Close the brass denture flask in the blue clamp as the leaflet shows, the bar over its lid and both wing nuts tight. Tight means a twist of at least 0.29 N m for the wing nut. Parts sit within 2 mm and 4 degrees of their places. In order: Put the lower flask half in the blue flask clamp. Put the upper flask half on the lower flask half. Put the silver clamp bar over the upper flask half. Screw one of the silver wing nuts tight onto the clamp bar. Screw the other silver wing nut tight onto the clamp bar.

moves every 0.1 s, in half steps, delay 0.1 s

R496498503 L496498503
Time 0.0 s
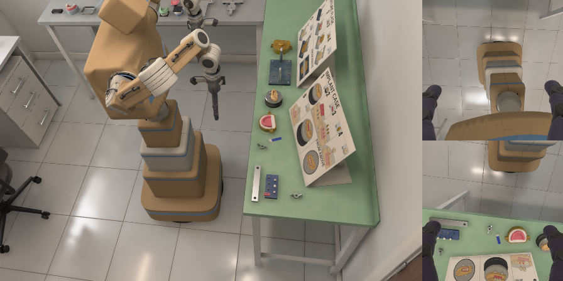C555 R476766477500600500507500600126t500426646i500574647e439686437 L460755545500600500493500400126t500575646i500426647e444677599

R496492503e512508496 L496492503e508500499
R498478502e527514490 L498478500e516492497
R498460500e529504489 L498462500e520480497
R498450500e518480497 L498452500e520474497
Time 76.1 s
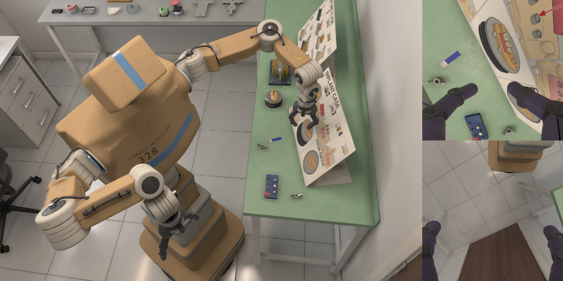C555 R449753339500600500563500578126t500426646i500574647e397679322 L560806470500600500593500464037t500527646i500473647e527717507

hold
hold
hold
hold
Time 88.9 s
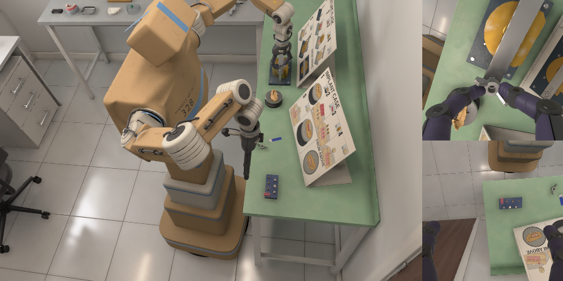C555 R505753404500600500526500597126t500426646i500574647e464679369 L549817569500600502595499532014t500515645i500484645e508719591

L496506499
L496500499500504500500
L498498498500528500500
L498498498500558500500
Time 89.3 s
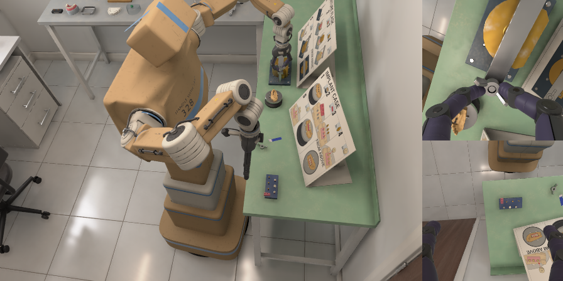C555 R505753404500600500526500597126t500426646i500574647e464679369 L549819569500600502596499528014t500515645i500484645e509720591

L496496499500584500500
L496498499500602500500e500504502
L496498499500610500500
L496496499500600500500
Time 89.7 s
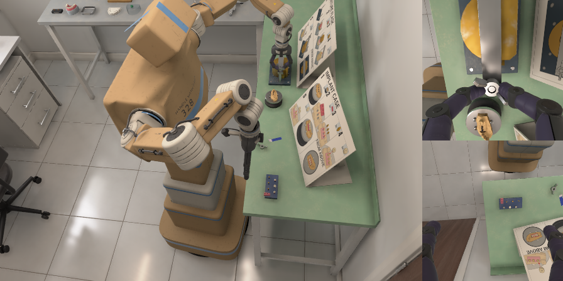C555 R505753404500600500526500597126t500426646i500574647e464679369 L549819569501600501594500466014t500515645i500484645e508720591

L496496499500564498500
L496498499500526498500
hold
hold
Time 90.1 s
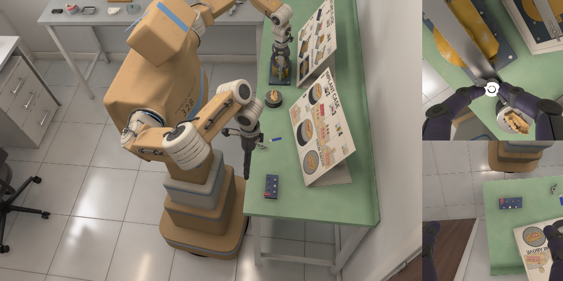C555 R505753404500600500526500597126t500426646i500574647e464679369 L548819569502600501575499433014t500515645i500484645e507719592

L498494498498500502500t500491497i500513496
L496492499499500504500t500497499i500504499
L491490497t500501500i500499500
L485490494t500503500i500497500
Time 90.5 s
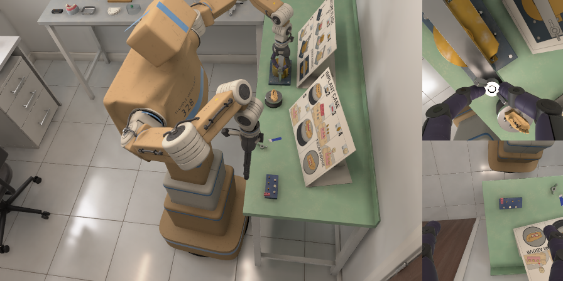C555 R505753404500600500526500597126t500426646i500574647e464679369 L548818569500600500575500434015t500516646i500484646e508719591

L477488494t500504500i500495500
L468488493t500514499i500487500
L460490500t500515499i500488501
L455492509t500513499
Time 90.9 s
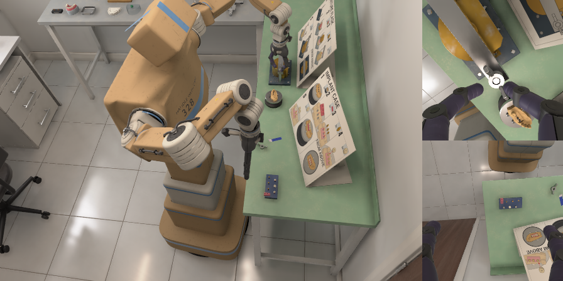C555 R505753404500600500526500597126t500426646i500574647e464679369 L544817568500600500575500434035t500528646i500476646e504719595

L459494525500496500500t500506499
L466496538500490500500i500498500
L485498547500488502500t500497500
L509498545500488500500t500494500i500499500
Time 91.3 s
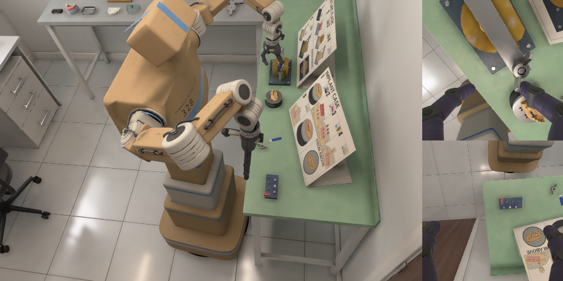C555 R504753404500600500526500597126t500426646i500574647e464679369 L537816574500600500577500437054t500541645i500470647e498720600

L532498533502486500500t500492500
L545500517502486500500t500493500
L547498492500486500500t500496500
L540496473500486498500
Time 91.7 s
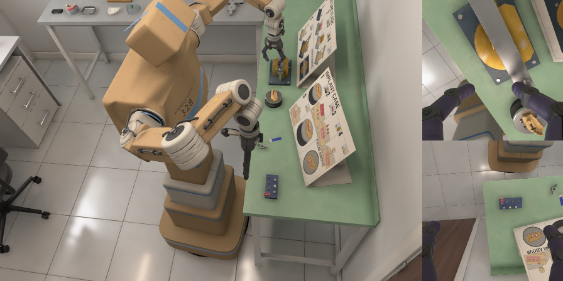C555 R505753404500600500526500597126t500426646i500574647e464679369 L543817579499600500582501443043t500530645i500470647e502720597

L521496454502486498500
L504496447502486498500t500503501
L482496448500488500500t500504501
L463496459500488500500
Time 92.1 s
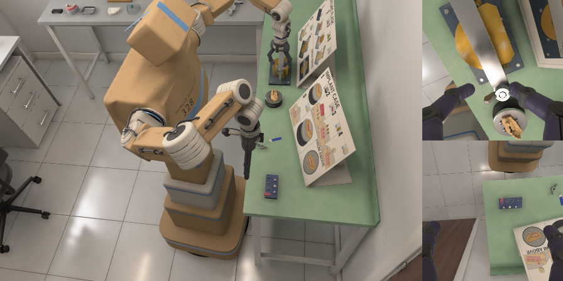C555 R505753404500600500526500597126t500426646i500574647e464679369 L547817571500600500588500452043t500529645i500470647e506720594

L450498478500488500500t500503501
L447498498498488500500
L455498521498488500500
L467498536500488500500t500497500
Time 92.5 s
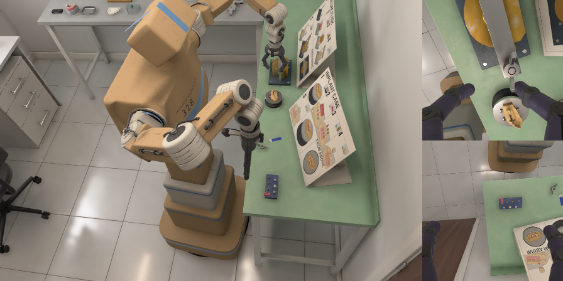C555 R505753404500600500526500597126t500426646i500574647e464679369 L538817568500600500592500460049t500536647i500470647e500721599

L489498544500488502500t500495500
L509498545500488502500t500494499
L531498531502488500500t500494499
L545498515502486500500
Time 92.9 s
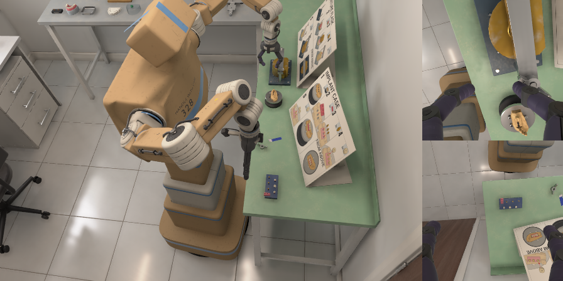C555 R504753404500600500526500597126t500426646i500574647e464679369 L537817576500600499595500467044t500530646i500470647e498721600

L547498490502486500500
L540496471500488500500t500503500
L523496454500488498500t500505501
L504496447500488498500t500506501
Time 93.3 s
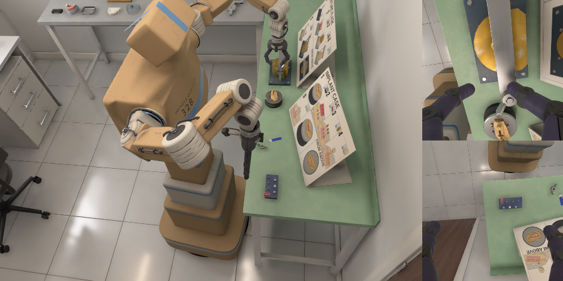C555 R505753405500600500526500597126t500426646i500574647e464679369 L546817574499600500597501476041t500527645i500470647e505721595

L480496449500488498500
L463496459500488500500t500504500
Re503500504 L452496479500488500500e489496510
L449498500500488500500
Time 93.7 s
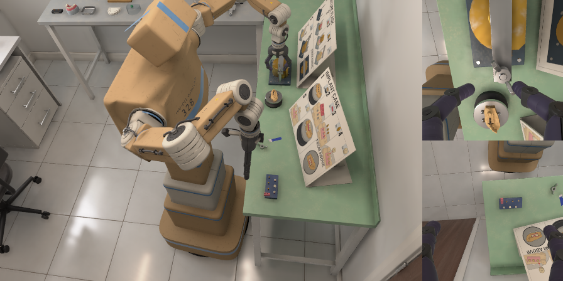C555 R505753404500600500526500597126t500426646i500574647e464679369 L542817565500600500599500485049t500535646i500470647e504721595

L456498519500488500500t500497500
L467498536500488502500t500495500
L489498544500488502500t500494499
L511498545500488502500t500494499
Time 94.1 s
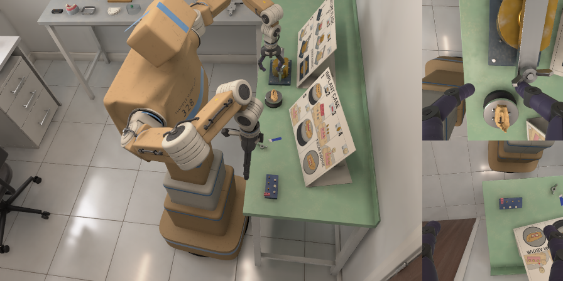C555 R504753404500600500526500597126t500426646i500574647e464679369 L535817569500600500600500494049t500535647i500470647e498722600

L532498533500486500500t500495499
L543498515500486500500
L547498492502486500500t500501501
L540498471502488500500t500504501
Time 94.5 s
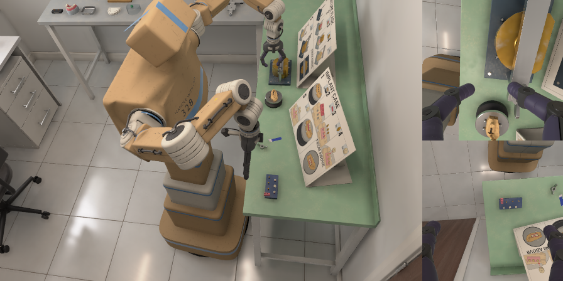C555 R504753405500600500526500597126t500426646i500574647e464679369 L542817575499600499600501503040t500526645i500470647e502722597

L525496453502488498500t500506501
L504496447500488498500t500506501
L482496448500488498500t500506501
L465496459500488500500
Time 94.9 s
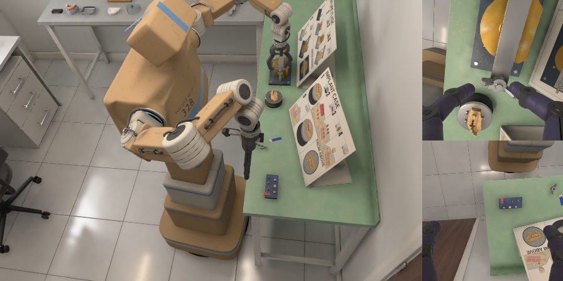C555 R505753404500600500526500597126t500426646i500574647e464679369 L546817566500600500599500512046t500532646i500470647e507722593

L454496479500488500500
L449498500498490500500t500498500
L455498521498488500500t500496500
L470498537500488502500t500495499
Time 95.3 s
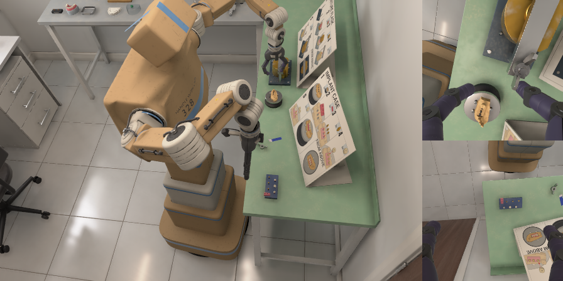C555 R505753404500600500526500597126t500426646i500574647e464679369 L538817563501600500598499521051t500537647i500470647e502723597

L491498546500488502500t500494499
L511498545500486502500t500495499
L531498531502486500500t500498500
L543498515502486500500e529492477
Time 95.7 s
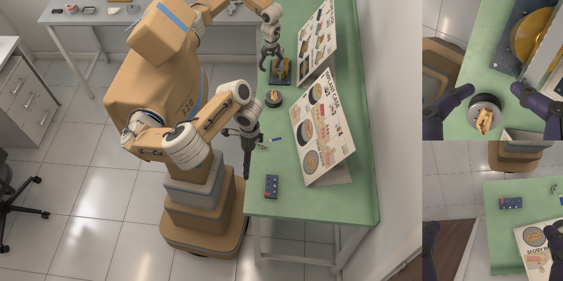C555 R504753404500600500526500597126t500426646i500574647e464679369 L537817571500600499596500529042t500528645i500470647e500723599

L542498495500488500500t500503501
L534496482500488500500t500505501
L521496476t500505501
L509496480t500505501
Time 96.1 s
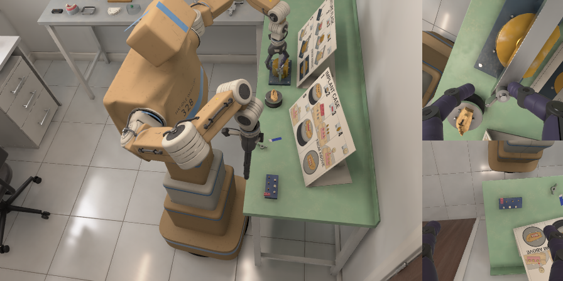C555 R505753404500600500526500597126t500426646i500574647e464679369 L545818571499600500593501538042t500528646i500470647e505722594

L502496488t500505500
Lt500504500
hold
hold
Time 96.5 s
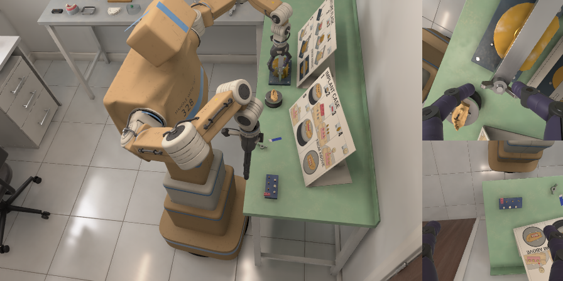C555 R505753404500600500526500597126t500426646i500574647e464679369 L546818569499600500593501538047t500533646i500470647e506722593

L502500498500488500500t500495500i500506500
L504504499500476500500t500488500i500512500
L504506501502472500500t500488500i500512500
L502506502502472500500t500488500i500510500
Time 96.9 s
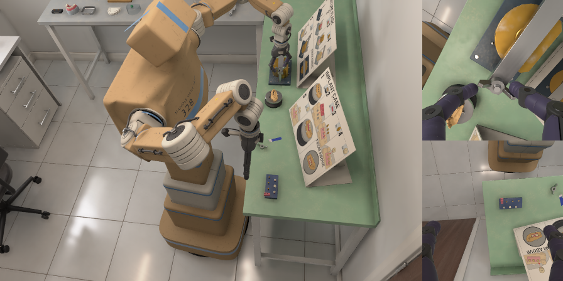C555 R505753404500600500526500597126t500426646i500574647e464679369 L548819569499600500587501550030t500525646i500478647e507723592

L502502502500472498500t500494500
L502498502500476498500t500498499i500504499
L498496500500486500500t500492497i500513495
L498496500500500500500t500489496i500517494
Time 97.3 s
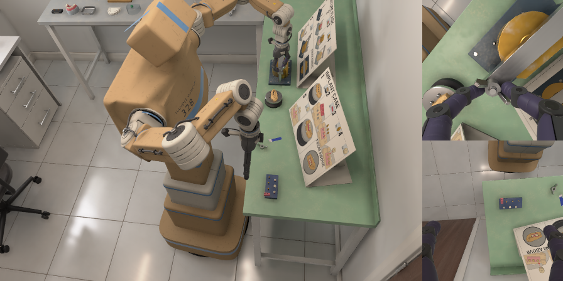C555 R504753404500600500526500597126t500426646i500574647e464679369 L548820569500600500577500563017t500518645i500484646e507724592

L498496500500538500500t500487495i500520491
L498496500500576500500t500487495i500521491
L498496498500598500500
L498496498500600500500t500489496i500519492e507490491
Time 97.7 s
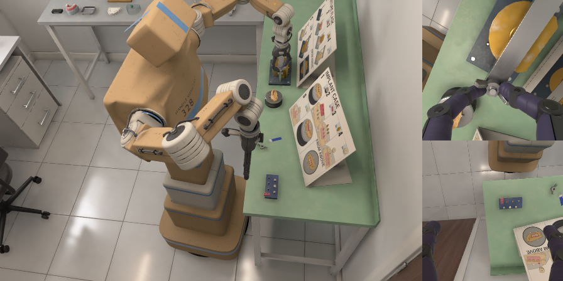C555 R505753404500600500526500597126t500426646i500574647e464679369 L548820569499600500597501524014t500516645i500485646e507723592

L498496498500602498500t500490496i500518492
L498496498500602498500i500517493
L498496498500600500500
L498496498500600500500t500491497i500516494
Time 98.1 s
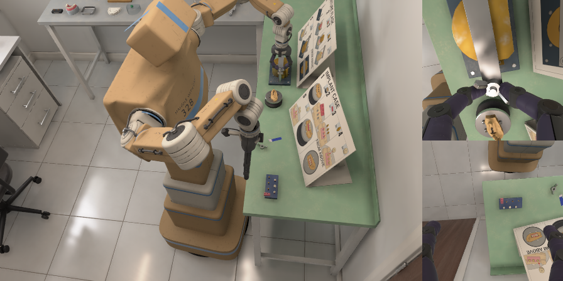C555 R504753404500600500526500597126t500426646i500574647e464679369 L548820570500600500589500454014t500516645i500485646e508721591

L498496498500600500500
L498496498500596498500
L498496498500582498500t500491497i500515494
Re503500506 L498496498500560500500e502506498
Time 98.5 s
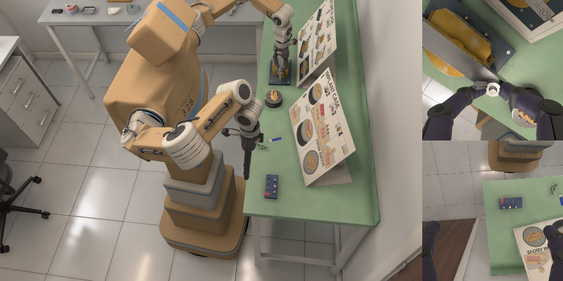C555 R505753404500600500526500597126t500426646i500574647e464679369 L549820570500600500543500410016t500517646i500485646e508720591

L498496498500536500500t500492497i500514495
Li500513495
Lt500492497
hold
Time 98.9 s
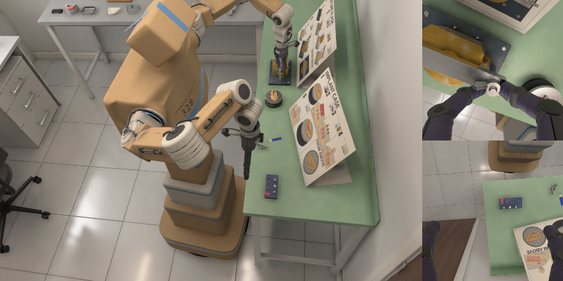C555 R505753404500600500526500597126t500426646i500574647e463678369 L549820570500600500530500405016t500517646i500484647e508721591

Lt500494498i500509497
Lt500498499i500503499
Lt500501500i500499500
Lt500503500i500497500
Lt500505500i500495500
Lt500508500i500492500
Lt500509500i500490500
Lt500507500i500490500
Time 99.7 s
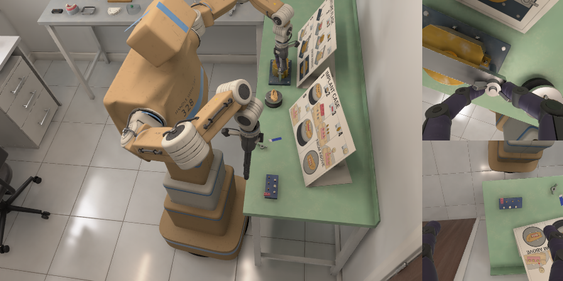C555 R505753404500600500526500597126t500426646i500574647e463678369 L549820569500600500529500404027t500523646i500480646e508721591

L498496498500500500500t500504501
L498488498500486500500t500499500i500504499
L495474495500474500500t500488497i500519495
L494452477502484500500t500477492i500533487
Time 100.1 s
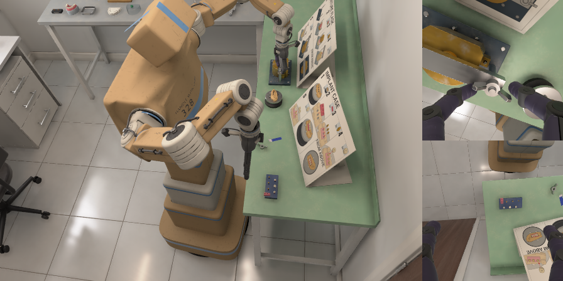C555 R505753404500600500526500597126t500426646i500574647e463678369 L549818569500600500535500406035t500527646i500475646e507720592

L494438452t500497500i500503500
L492454422500488500500t500507503i500488504
L490478400500470500500
L490492390500458502500
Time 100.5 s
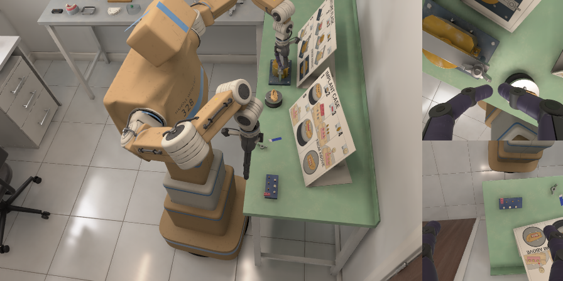C555 R504753404500600500526500597126t500426646i500574647e463678369 L548809558500600500545500411020t500521645i500484645e511717587

L490496390500456500500i500495501
L490496386500454500500
L488498388498454500500e542492418
L482500389498452500500e537490415
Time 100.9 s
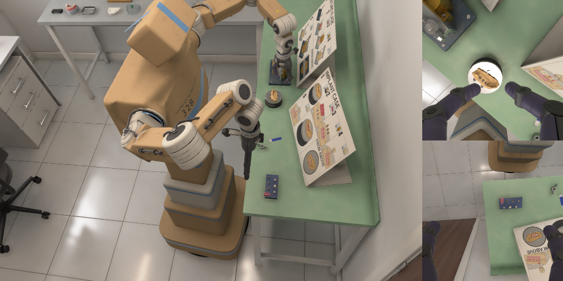C555 R505753404500600500526500597126t500426646i500574647e463678369 L547809535500600501570500429030t500524646i500477646e520717573

L477502392500452500500
L467506396500452500500e527504415
L459512397498452500500e521504416
L450516403498454500500
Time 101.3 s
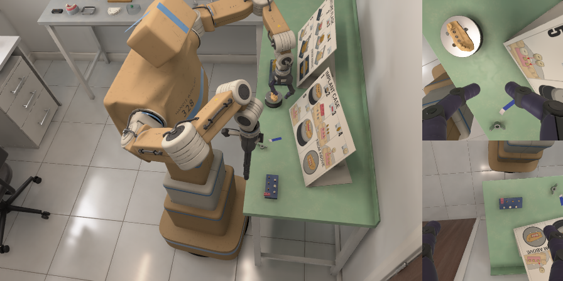C555 R505753404500600500526500597126t500426646i500574647e464678369 L542810512500600501590500457031t500524646i500477646e526717555

L445520408500456500500
L441520408500454498500
L441522408498454498500
L443524410498454500500e492526414
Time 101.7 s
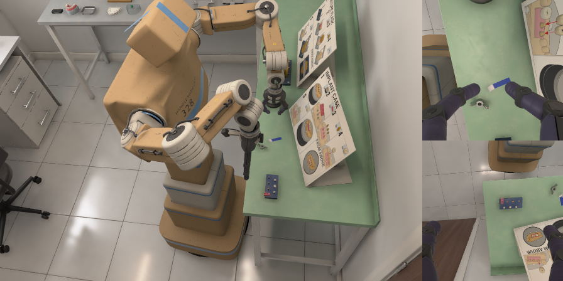C555 R504753404500600500526500597126t500426646i500574647e463678369 L531815493500600501599500488031t500524646i500476646e527723538

L443528412498456500500e487518405
L451544425500462500500e481528418
L462556443500472500500e479544432
L479556469498484500500
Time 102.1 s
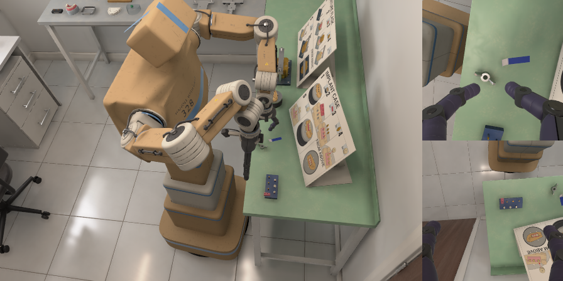C555 R504753404500600500526500597126t500426646i500574647e463678369 L520823475500600501598500517031t500524646i500476646e524730520

L490544489498492498500
L496524501
L498506502
hold
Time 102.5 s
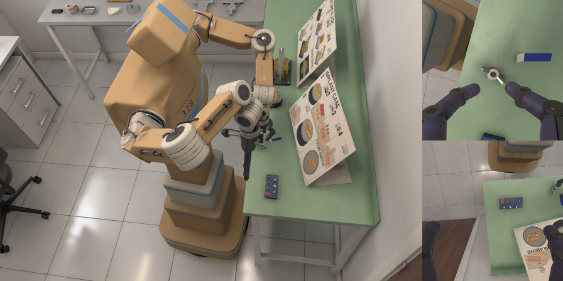C555 R504753404500600500526500597126t500426646i500574647e463679369 L518831472500600500597500523031t500524646i500476646e522734518

L498498502
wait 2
L499498504
L499498506
hold
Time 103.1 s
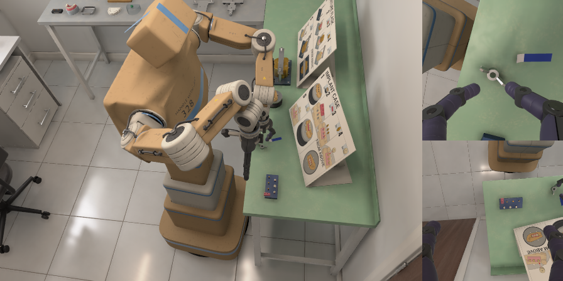C555 R504753404500600500526500597126t500426646i500574647e463679369 L518832473500600500597500523031t500524646i500476646e522734518

hold
hold
L498514502
L498530502
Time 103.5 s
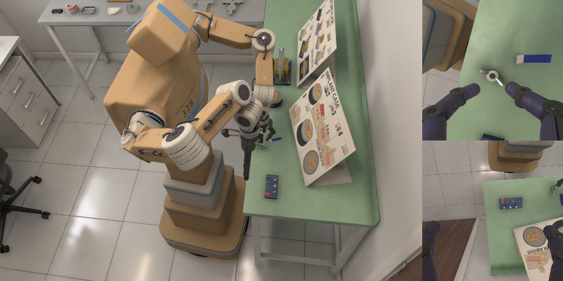C555 R504753404500600500526500597126t500426646i500574647e463679369 L518833473500600500597500523031t500524646i500476646e522735518

L500542502
L498544502
L498538500
L498526500500502500500
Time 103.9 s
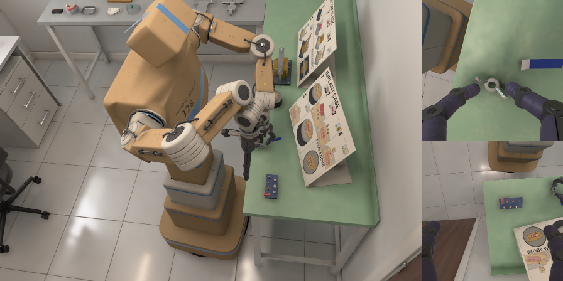C555 R504753404500600500526500597126t500426646i500574647e463679369 L519842473500600500597500523031t500524646i500476646e520741517

L498512502
hold
hold
Lt500496500i500504500
hold
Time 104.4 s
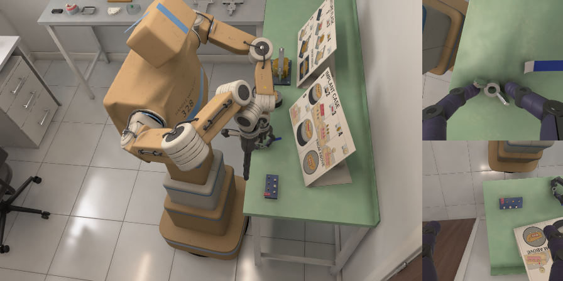C555 R504753404500600500526500597126t500426646i500574647e463679369 L519843472500600500598500522030t500523646i500477646e520742516

Lt500495500
Lt500496500i500504500
Lt500496500i500504500
Lt500496500
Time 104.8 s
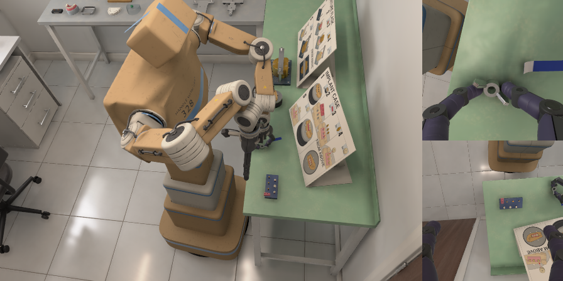C555 R504753404500600500526500597126t500426646i500574647e463679369 L519843473500600500598500522020t500518646i500481646e520742516

Lt500496500i500504500
Lt500495500i500504500
Lt500498499i500503499
Lt500493497i500510496
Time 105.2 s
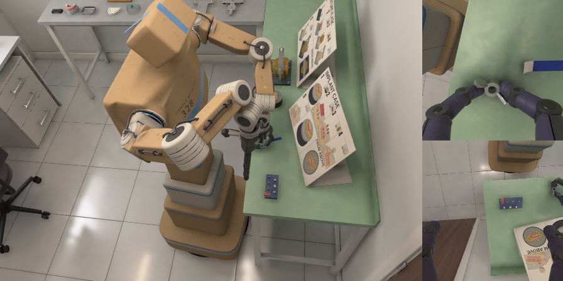C555 R504753404500600500526500597126t500426646i500574647e463679369 L519843473500600500598500522017t500516646i500483647e520742516

Lt500489495i500517493
Lt500488495i500518492
Lt500488495i500518493
hold
